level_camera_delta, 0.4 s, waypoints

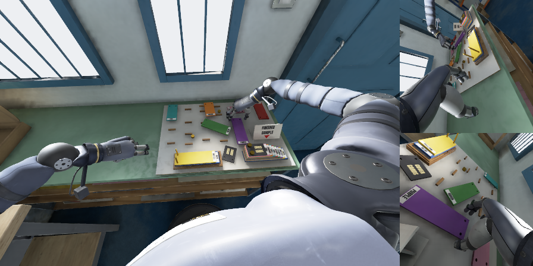R 207 555 489, 0 100 2, -100 0 -6, 73, tips 15 2 125, 24 91 126, 6 91 126, -10 40 66, -21 39 60. L -260 488 238, -5 92 39, -95 8 -30, 72, tips 15 -3 124, 24 -90 125, 6 -90 126, -10 -40 66, -21 -39 60. Base. Head -23 55. Camera 597, 0 82 57, 100 0 0

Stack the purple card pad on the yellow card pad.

R500515500498500500499t500500500m500500500r500500499l500500499 L500500499t500500500i500500500m500500500r500500500l500500500 B500500500
